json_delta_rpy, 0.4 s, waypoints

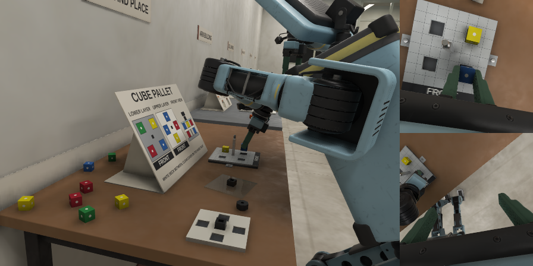R 393 -286 332, 0 0 -100, 0 -100 0, 110. L 450 -67 52, 33 16 -93, 44 -90 0, 24. Base. Camera -92 866 352, 62 -75 -24, -76 -65 5

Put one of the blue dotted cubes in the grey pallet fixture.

{"right": {"position": {"x": 0.8, "y": 0.2, "z": -0.9}, "rotation": {"roll": -0.2, "pitch": 0.0, "yaw": 0.0}}, "left": {"position": {"x": 0.0, "y": 0.0, "z": -16.0}, "rotation": {"roll": -0.1, "pitch": 0.0, "yaw": -0.4}, "grip": 0.00}, "base": {"forward": -0.6, "left": 0.4, "turn_left": 0.0}}
